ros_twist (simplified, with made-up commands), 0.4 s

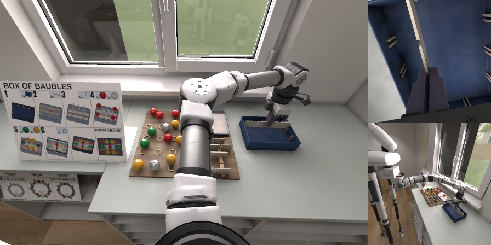R 824 -187 66, 0 0 -100, -97 -24 0, 2. Base. Head 16 45. Camera 248 22 560, 68 20 -71, 28 -96 0

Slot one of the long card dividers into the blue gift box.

twist: {linear: {x: -0.001, y: 0.001, z: -0.059}, angular: {x: 0.00, y: 0.00, z: 0.00}}
gripper: {position: 0.004}
cmd_vel: {linear: {x: 0.000, y: 0.000}, angular: {z: 0.000}}
head: {pan: 0.00, tilt: 0.00}
